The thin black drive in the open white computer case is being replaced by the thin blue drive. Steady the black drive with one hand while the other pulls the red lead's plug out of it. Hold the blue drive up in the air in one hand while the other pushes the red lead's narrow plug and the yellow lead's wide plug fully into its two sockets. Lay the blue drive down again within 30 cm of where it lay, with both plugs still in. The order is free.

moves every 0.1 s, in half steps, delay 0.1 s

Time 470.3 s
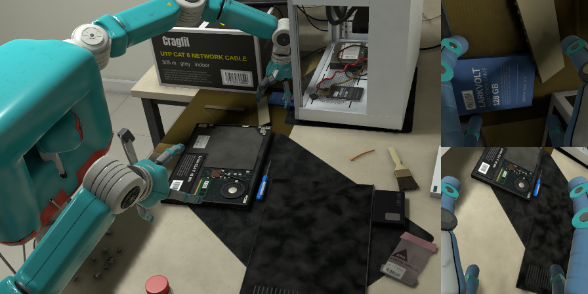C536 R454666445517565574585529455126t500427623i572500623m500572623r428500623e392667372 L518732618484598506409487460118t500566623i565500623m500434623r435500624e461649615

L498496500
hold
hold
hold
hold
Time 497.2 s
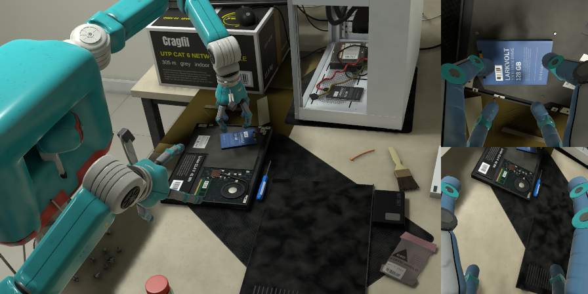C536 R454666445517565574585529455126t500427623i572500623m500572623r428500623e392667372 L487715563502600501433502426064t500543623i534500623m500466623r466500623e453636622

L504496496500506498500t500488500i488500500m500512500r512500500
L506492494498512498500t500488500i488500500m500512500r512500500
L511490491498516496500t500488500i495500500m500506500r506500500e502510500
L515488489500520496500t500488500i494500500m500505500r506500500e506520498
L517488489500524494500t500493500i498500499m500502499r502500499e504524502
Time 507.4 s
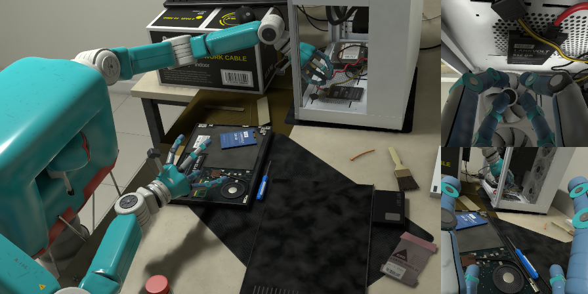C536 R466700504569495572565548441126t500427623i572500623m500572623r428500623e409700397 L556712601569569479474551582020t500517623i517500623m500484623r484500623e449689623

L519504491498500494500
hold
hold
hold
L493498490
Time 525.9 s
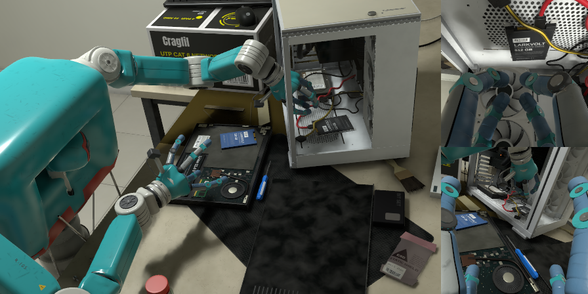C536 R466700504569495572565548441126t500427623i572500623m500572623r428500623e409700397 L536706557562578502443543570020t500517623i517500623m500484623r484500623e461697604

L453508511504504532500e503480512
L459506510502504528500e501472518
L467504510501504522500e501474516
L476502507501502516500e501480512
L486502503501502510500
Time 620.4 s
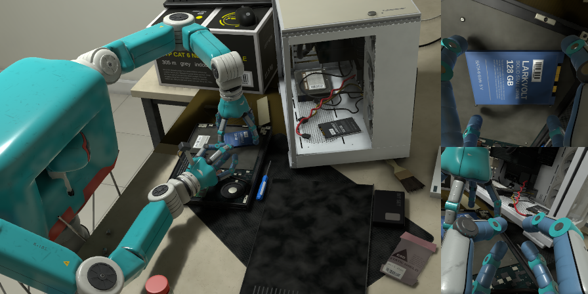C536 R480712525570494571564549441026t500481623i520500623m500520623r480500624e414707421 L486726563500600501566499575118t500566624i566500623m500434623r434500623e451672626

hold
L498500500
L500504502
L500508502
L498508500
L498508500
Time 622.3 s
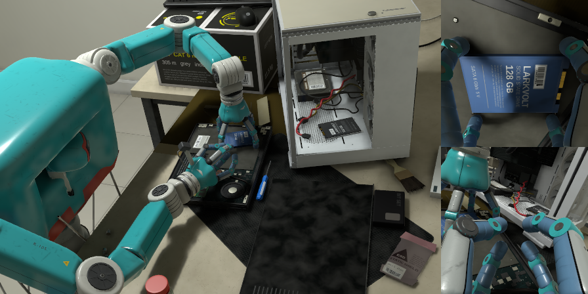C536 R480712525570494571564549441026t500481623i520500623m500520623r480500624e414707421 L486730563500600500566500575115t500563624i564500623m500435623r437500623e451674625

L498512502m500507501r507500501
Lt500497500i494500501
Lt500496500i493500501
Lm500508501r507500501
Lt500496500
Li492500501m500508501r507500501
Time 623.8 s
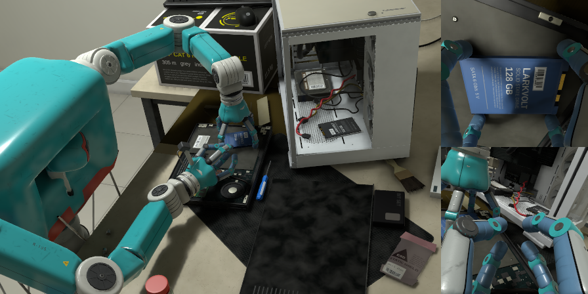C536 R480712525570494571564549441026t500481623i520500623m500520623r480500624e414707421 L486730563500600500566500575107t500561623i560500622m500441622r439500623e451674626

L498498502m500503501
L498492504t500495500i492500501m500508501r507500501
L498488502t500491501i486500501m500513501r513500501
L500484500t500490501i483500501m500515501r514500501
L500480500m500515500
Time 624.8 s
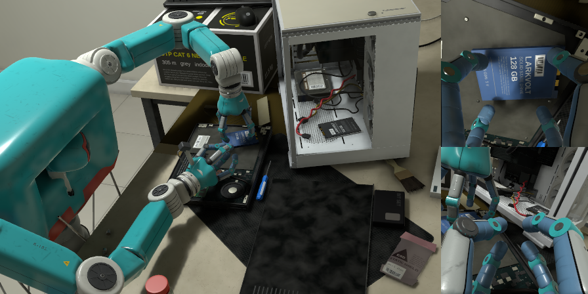C536 R480712525570494571564549441026t500481623i520500623m500520623r480500624e414707421 L486723563500600500567500575077t500550624i542500624m500460623r455500624e451671626

Lt500499500i495500500m500504501r505500500
Lt500495500i496500501m500503501r505500500
Lt500495500m500504501
Lt500495500i496500500m500505500r505500500
Lt500495500i495500500m500505500r505500500
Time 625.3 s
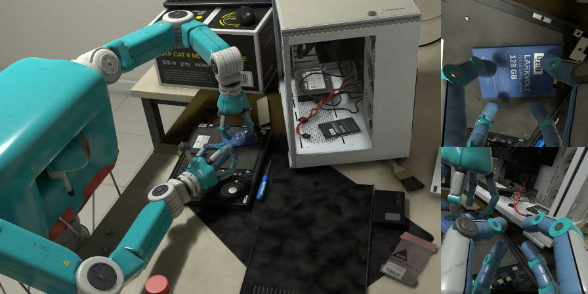C536 R480712525570494571564549441026t500481623i520500623m500520623r480500624e414707421 L486723563500600500567500575060t500541623i532500623m500468623r464500623e451671626

Lt500495500i495500500m500505500
Lt500499500i505500500m500495500r495500500
Lt500509500i518500500m500481500r485500500
Lt500518500i526500500m500473500r477500500
Lt500523500i529500500m500470500r473500500
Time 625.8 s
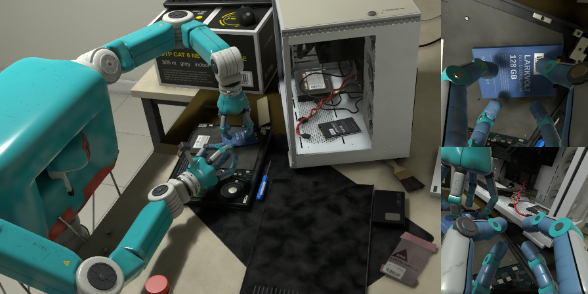C536 R480712525570494571564549441026t500481623i520500623m500520623r480500624e414707421 L486723563500600500567500575059t500539623i534500623m500467623r463500623e451671626

Lt500520500i523500500m500477500r479500500
Li514500499m500486499
Lt500506499
hold
hold
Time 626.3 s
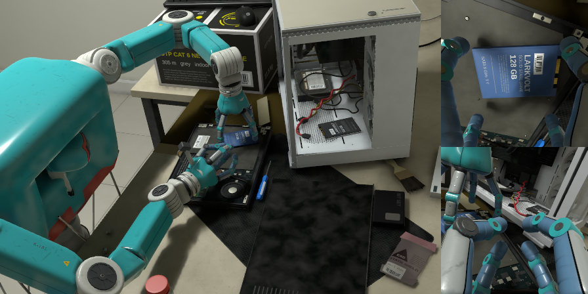C536 R480712525570494571564549441026t500481623i520500623m500520623r480500624e414707421 L486723563500600500567500575116t500565623i564500623m500436623r436500624e451671626

Lt500499500
Lt500499500
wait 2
L502514502500496500500
L506530502498492500500
L506522502t500501500
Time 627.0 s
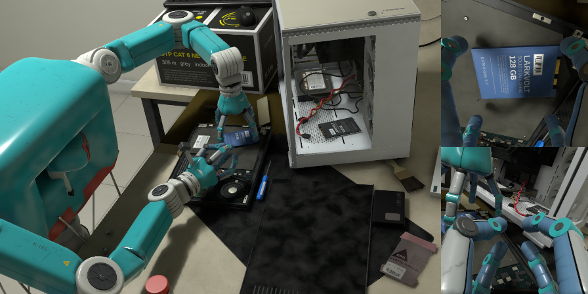C536 R480712525570494571564549441026t500481623i520500623m500520623r480500624e414707421 L487724563500600500566500575117t500565623i565500623m500435623r435500623e451671626

hold
hold
hold
L498500500
L498504500
L498506500
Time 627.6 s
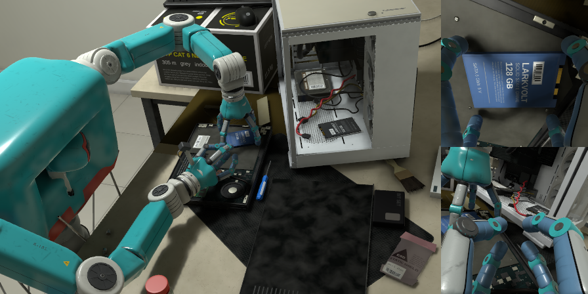C536 R480712525570494571564549441026t500481623i520500623m500520623r480500624e414707421 L487728563500600500564500577118t500566623i565500623m500435623r435500623e451673626

L500508500
L500508500
L498508502
L498498500
hold
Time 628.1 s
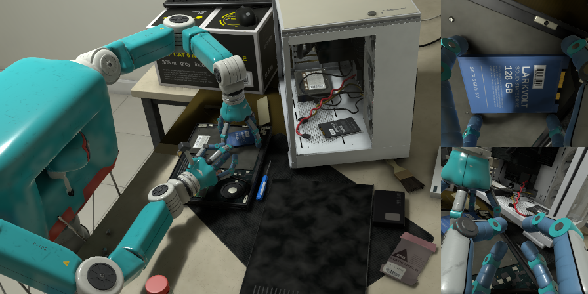C536 R480712525570494571564549441026t500481623i520500623m500520623r480500624e414707421 L488730563500600500564500577118t500566623i565500623m500435623r435500623e451674626

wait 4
L498498502t500498500i498500500m500501500
L498500502t500494500i494500500m500505500r505500500
L498504500
L500506500i494500500m500505500
L500510502t500497500i493500500m500506500r505500500
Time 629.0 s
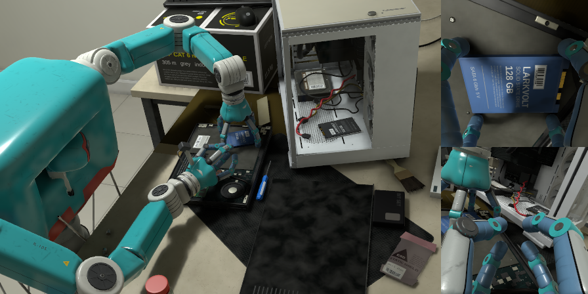C536 R480712525570494571564549441026t500481623i520500623m500520623r480500624e414707421 L487730563500600499564500577112t500562623i563500622m500437623r437500623e451674626

Li493500501m500507501r506500501
Lt500501501i492500502
Lt500502501i491500502m500508501r507500501
hold
Li492500501
Lm500507501r506500501
Lm500507501
Lm500507501r507500501
Li492500501
Lm500507501
hold
Li492500501m500502501r502500501
hold
Lt500496500i493500501m500506501r506500501
Lt500492501i488500502m500512501r512500501
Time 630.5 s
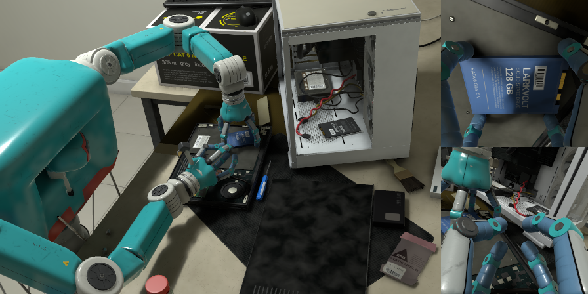C536 R480712525570494571564549441026t500481623i520500623m500520623r480500624e414707421 L487730563500600499564501577107t500562624i559500622m500442623r440500623e450674626

Lt500488501i482500502m500518501r518500501
Lt500488501
L498512502i483500501m500516500
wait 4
L498508502
L498502502
L498498502
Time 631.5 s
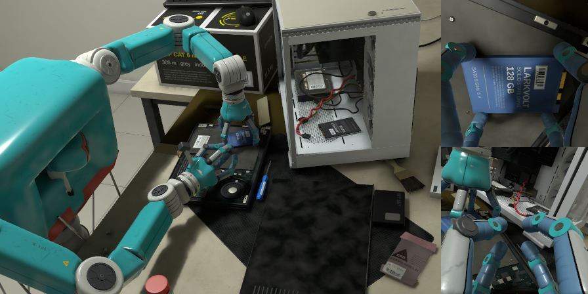C536 R480712525570494571564549441026t500481623i520500623m500520623r480500624e414707421 L488729563500600499564501577099t500558624i557500623m500446623r446500623e451674626

L498494502
L498488500
L500482500
L500482500
L500484500
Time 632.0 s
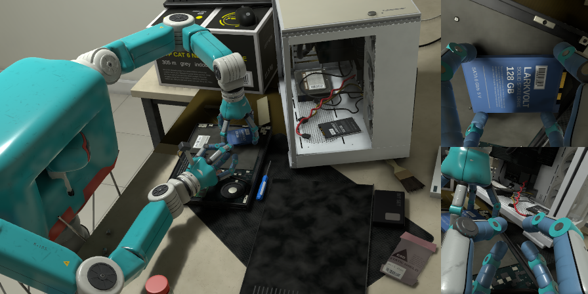C536 R480712525570494571564549441026t500481623i520500623m500520623r480500624e414707421 L487727563500600500564500577099t500558624i556500623m500446623r446500623e451673626

hold
hold
L498496502
hold
Rt500495500i504500500m500504500r496500500 L500496500500498498500
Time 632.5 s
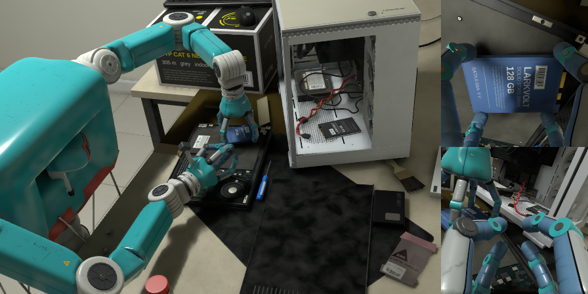C536 R480712525570494571564549441026t500481623i520500623m500520623r480500624e414707421 L487726563500600500564500577099t500558624i556500623m500446623r446500623e451672626

Rt500490500i509500500m500509500r491500500 L504490494498490498500i484499500m501516500r512499500
R500496502m500509500 L507480488494484498500i484499500m501516500r512499500
R502496504 L511474487492478496500i484499500m501516500r512499500
L513470487492474496500i484498500m501515500r512498500
R500498502 L513468485490474495500i484498500m501515500r512498500
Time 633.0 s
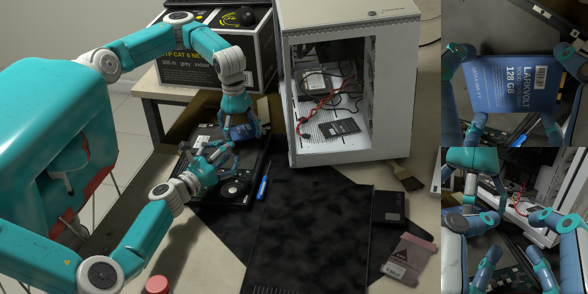C536 R480712525570494571564549441044t500471623i528500623m500528623r472500624e414707421 L490722561503600496552502585099t500558624i556500623m500446623r446500623e451671625

R500498502 L513470483490474495500i484498500m501515500r512498500
R500496502502500500500 L513470483492474496500i484498500m501515500r512498500
R502496502 L513470481492474494500i484498500m501515500r512498500
L513476479490474493500i484498500m501515500r512498500
R500496504 L514480475490474493500i484498500m502515500r512498500
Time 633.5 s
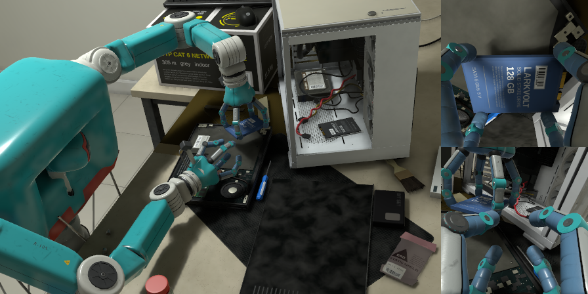C536 R481712526570494571564550441045t500471623i529500623m500529623r471500624e414707422 L494714555511599488527508596099t500558624i556500623m500446623r446500623e453671624

L514482473491474491500i484498500m502515500r512498500
R500496502 L512484473493476492500i484498500m502515500r512498500
R502496502 L510486475493478492500i484498500m502515500r512498500
L509488479492482494500i484498500m502515500r512498500
R500496504 L507490482494486496500i484498500m502515500r512498500
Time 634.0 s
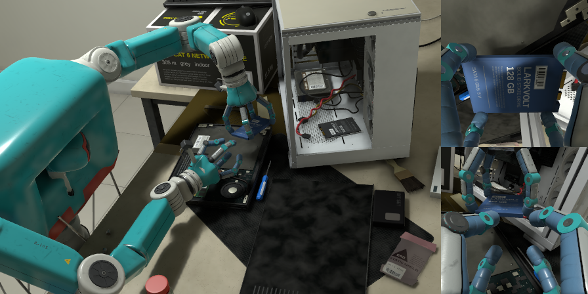C536 R482712526570494571564550441045t500471623i529500623m500529623r471500624e414707423 L498710548520597485508514599099t500558624i556500623m500446623r446500623e456673621

L505492488496488496500i484498500m502515500r512498500
R500498502 L502494494i484498500m502515500r512498500
R500498500 Li484498500m502515500r512498500
Li484498500m502515500r512498500
Li484498500m502515500r512498500
R500498502t500504500i496500500m500495500r505500500 Li484498500m502515500r512498500
R509496511t500505500i495500500r506500500 Li484498500m502515500r512498500
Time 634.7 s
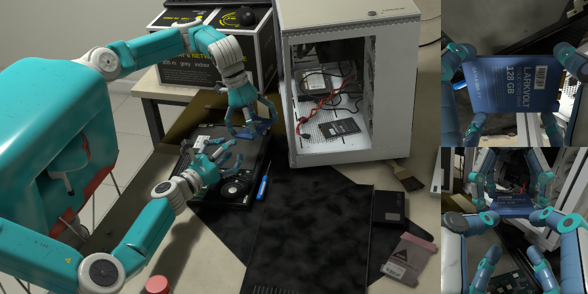C536 R482712527570494571564550441045t500471623i529500623m500529623r471500624e415707424 L499709546523596484502516599099t500558624i556500623m500446623r446500623e458674619

R521496523m500494500r506500500 Li484498500m502515500r512498500
R526494532t500505500i495500500m500495499 Li484498500m502515500r512498500
R530494534t500503499i495500499m500494498r506500498 Li484498500m502515500r512498500
R528494532t500510496i486500494m500485494r516500493 L498496500i484498500m502515500r512497500
R524496528t500502499i496500499m500496499r505500498 Li484497500m502515500r512497500
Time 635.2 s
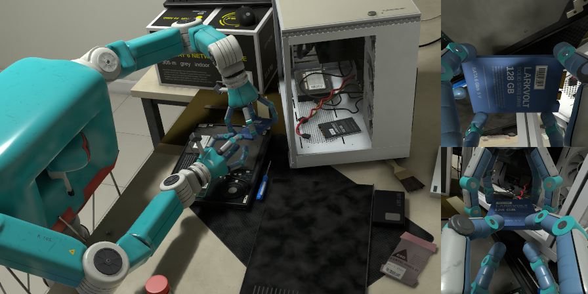C536 R488711533570494571564550442031t500477623i523500623m500522623r478500623e416707432 L499709546523596484502516599099t500558624i556500623m500446623r446500623e458674619

R519496521t500506498i491500496m500492497r509500496 Li484497500m502515500r512497500
R513496517t500496502i506500503m500507503r491500503 Li484497500m502515500r512497500
R507496508r492500503 Li484497500m502515500r512497500
Rt500496502r490500504 Li484497500m502515500r512497500
R498498500r496500501 Li484497500m502515500r511497500
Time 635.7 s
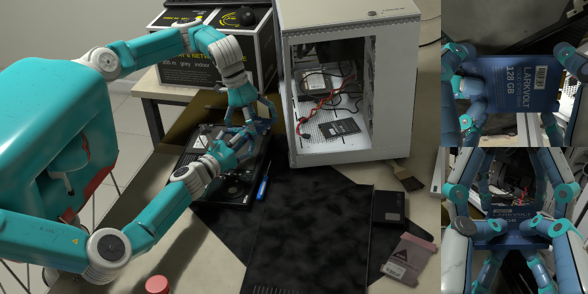C536 R493711538570494571564550442025t500480622i518500622m500518622r482500622e416706440 L499709546523596484502516599099t500558624i556500623m500446623r446500623e458674619

Rr499500501 Lt500493500i484497500m502515500r511497500
Li484497500m502515500r511497500
Li484497500m502515500r511497500
Rt500504500i496500500m500496500r506500499 Li484497500m502515500r511497500
Rr506500499 Li484497500m502516500r511497500
Rt500504500i496500500m500496500 Li484497500m502516500r511497500
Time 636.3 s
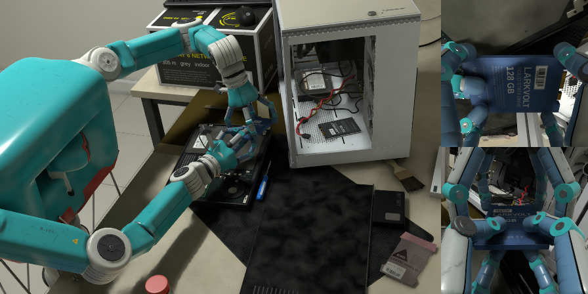C536 R493711538570494571564550441024t500481623i519500623m500519623r482500623e416706440 L499709546523596484502516599099t500558623i556500623m500446623r446500623e458674619

Rt500504500i495500500m500495500r505500500 Li484497500m502515500r511497500
Rt500504500 Li484497500m502515500r511497500
Rt500504500i495500500m500495500r504500500 Li484497500m502515500r511497500
Rt500504500i495500500m500495500r505500500 Li484497500m502515500r511497500
Rt500504500i495500500m500495500r505500500 Li484497500m502515500r511497500
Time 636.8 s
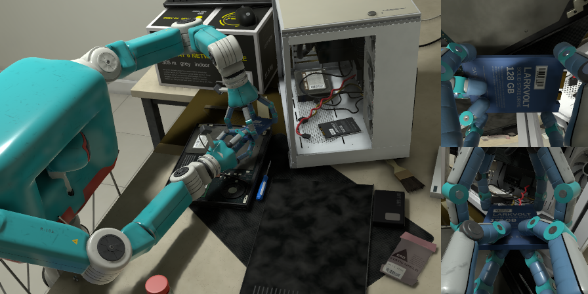C536 R493711538570494571564550441014t500486623i514500623m500514623r486500623e416706440 L499709546523596484502516599099t500558623i556500623m500446623r446500623e458674619

Rt500501500i497500500m500499500r500500499 Li484497500m502515500r511497500
Rt500508496i487500493m500487493r513500493 Li484497500m502515500r511497500
Rt500517489i475500483m500475483r525500483 Li484497500m502515500r511497500
Rt500523484i468500474m500468474r532500475 Li484497500m503516500r511497500
Rt500521485i470500475r530500476 Li484497500m503516500r511497500
Rm500470476 Li484497500m503516500r511497500
Li484497500m503516500r511497500
Li484497500m503516500r511497500
Rt500519486 Li484497500m503516500r511497500
Li485497500m503516500r511497500
Li485497500m503516500r511497500
Li485497500m503516500r510497500
Li484497500m503516500r510497500
Li484497500m503516500r510497500
Li484497500m503516500r510497500
Li485497500m503516500r510497500
Li485497500m503516500r510496500
Lt500497501i492498501m501508501r505498501
Lt500499500i499500500m500500501r500500501
Lt500501500i501500500m500499500r498500500
Lt500503500i503500500m500498500r498500500
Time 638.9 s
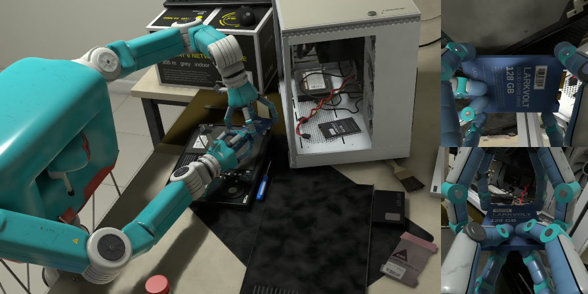C536 R493711538570494571564550441007t500490622i510500622m500510622r490500622e416706440 L499709546523596484502516599101t500559623i558500623m500444624r445500624e458674619

Lt500504500i504500500m500497500r496500500
Lt500508500i508500500m500491500r491500500
Lt500509500i511500500m500487500r487500500
Li508500500m500490499r490500499
hold
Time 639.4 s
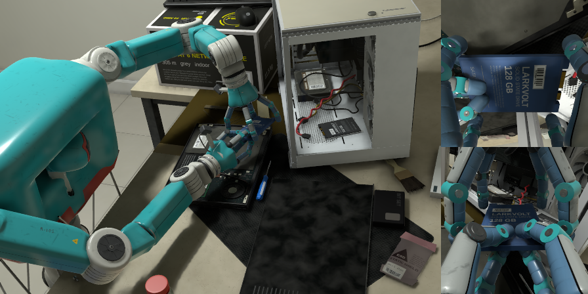C536 R493711538570494571564550441007t500490621i510500622m500510622r490500622e416706440 L499709546523596484502516599122t500568623i568500623m500433624r434500624e458674619

Lt500500499m500499500
Lt500499500i499500500
hold
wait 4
L498492502
L498480506
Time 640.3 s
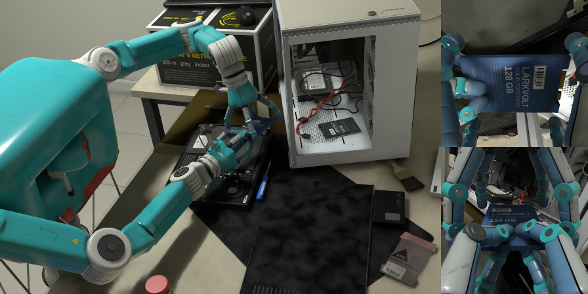C536 R493711538570494571564550441007t500490621i510500622m500510622r490500622e416706440 L499709546523596484502516599125t500569623i569500623m500431623r431500623e458674619

L498472508
L496472508
L495472510
Rt500518488i470501475m500470475 L495470510
L498478506
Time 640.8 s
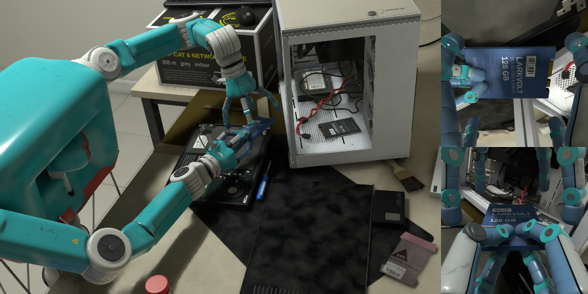C536 R493711538570494571564550441007t500490621i510500622m500510622r490500622e416706440 L499702548523596484502516599125t500569623i569500623m500431623r431500623e457670620

L498488502
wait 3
Li502500500r498500500
Lt500501500i507500498m500499500r491500497
Lt500502500i518500492m500498500r483500493
Lt500503500i520500490m500497500r481500490
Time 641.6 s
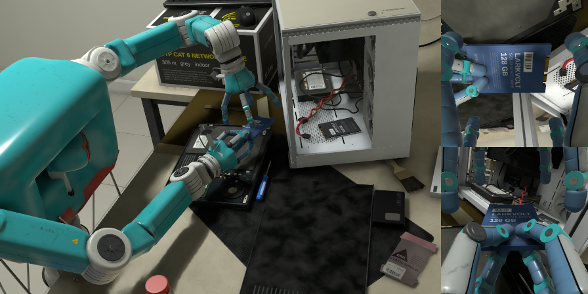C536 R493711538570494571564550441007t500490622i510500622m500510622r490500622e416706440 L498700549523596484502516599126t500569623i571500623m500431623r428500623e457669621

Lr483500489
Li510500493r487500491
Li508500494
hold
hold
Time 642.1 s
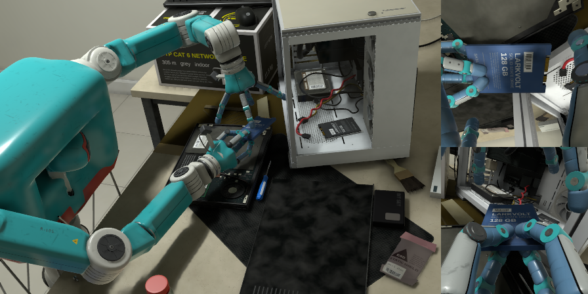C536 R493711538570494571564550441007t500490622i510500622m500510622r490500622e416706440 L498701549523596484502516599126t500573623i593500611m500427623r404500609e457669621

L507498510498490502500t500492500m500508500
L517498519496480504500t500488500m500512500
L521496523494474506500t500489500m500511500
L519496521492470505500t500491499m500510499
L519498521492466505500t500494500m500510500
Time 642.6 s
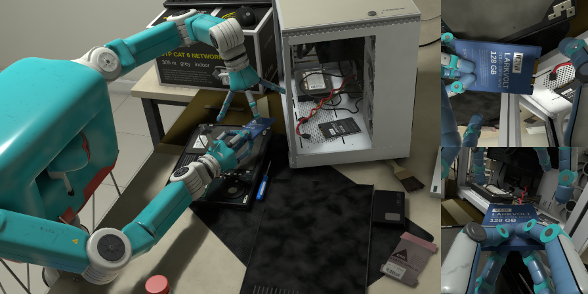C536 R493711538570494571564550441007t500490622i510500622m500510622r490500622e416706440 L502700552523596484489519597110t500562624i596500608m500438624r404500608e456668622

L519498521492466505500t500495500m500511500
L519498519492466507500t500495500m500512500
Ri470501474r529501477 L517498519492466507500t500494500m500511499
L519500517492466505500t500493500m500511496
L519500517492468505500t500492500m500512492
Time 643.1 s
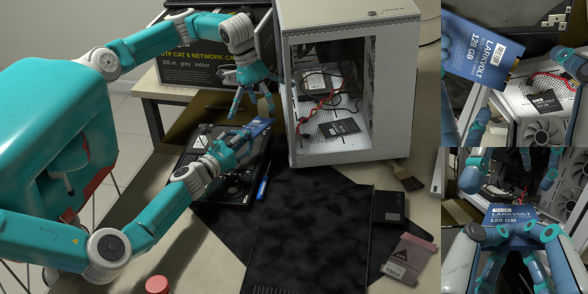C536 R493711538570494571564550441007t500490622i510500622m500510622r490500622e416706440 L507701557522596483457525587086t500553623i596500608m500454623r404500608e454668623

L519500515492468505500t500492500m500513489
L519500515494466506500t500492497m500512491
L519502513494466506500t500492495m500511495
L519502511494466506500t500490492m500510498
L519504511492466505500t500488490m500508499
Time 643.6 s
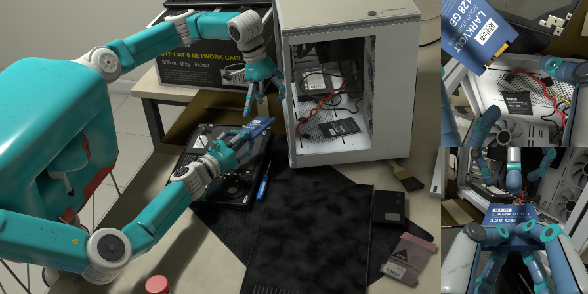C536 R493711538570494571564550441007t500490622i510500622m500510622r490500622e416706440 L513702562522596483430527566055t500540621i596500608m500472612r404500608e455669623

L519504511492466505500t500489493m500505500
L517506509494468506500t500492496m500505500
L518506507494468506500t500494498
L520508507494466506500t500495499
L520508507494466506500t500495500
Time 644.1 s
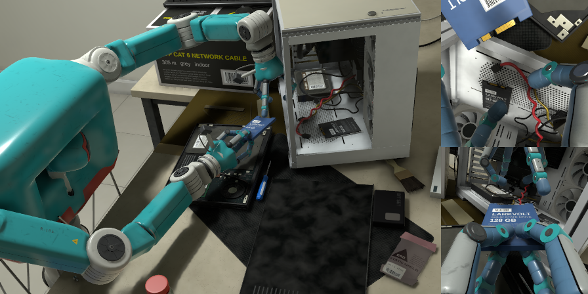C536 R493711538570494571564550441007t500490622i510500622m500510622r490500622e416706440 L518704565521596483411526538031t500526611i596500608m500481611r404500608e456671621

Ri470501474r529501477 L518510505494466506500t500498500
Ri469501474r529501477 L516510503494466506500t500496498i499500501m500506497r501500501
Ri469501474r529501477 L516512499494466504500t500497500i499500500m500501500r501500500
Ri469501474r529501477 L518512499494466504500t500498499m500504498
Ri469501474r529501477 L516512497494466506500t500495498i498500502m500507496r502500502
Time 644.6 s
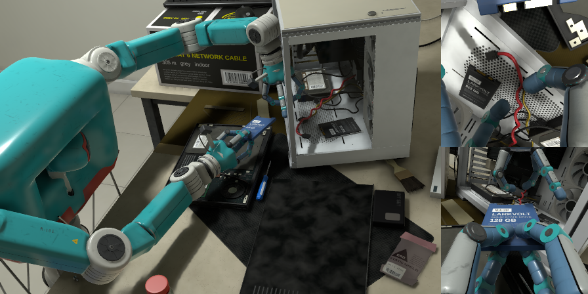C536 R493711538570494571564550441007t500490622i510500622m500510622r490500622e416706440 L524708566521596484403522506022t500520610i596500609m500485610r404500609e458674618

Ri469501474r529501477 L514512495494466506500t500499501i502500498m500498501r498500498
Ri469501474r529501477 L515512491494468504500i502500498m500496502r498500498
Ri469501474r529501477 L515512491494468504500t500501502i503500497r497500497
Ri469501474r529501477 L513512491494466504500i503500497r497500497
Ri469501474r529501477 L511512491494466506500i502500498r498500498
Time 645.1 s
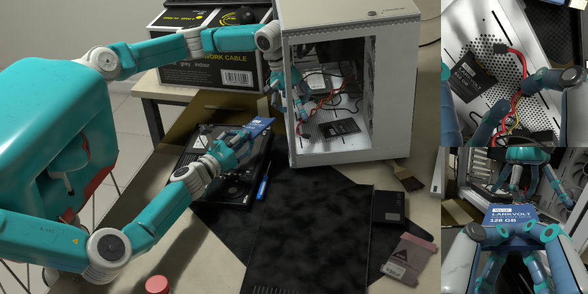C536 R493711538570494571564550441007t500490622i510500622m500510622r490500622e416706440 L528712564521597485405517473021t500518611i593500612m500484610r407500612e461678614

Ri469501474r529501477 L511512491494466506500
Ri469501474r529501477 L510512493494466504500
Ri469501474r529501477 L508510493494466504500i502500498r496500496
Ri469501474r529501477 L506510492492466505500i502500498
Ri469501474r529502477 L506510492492466505500
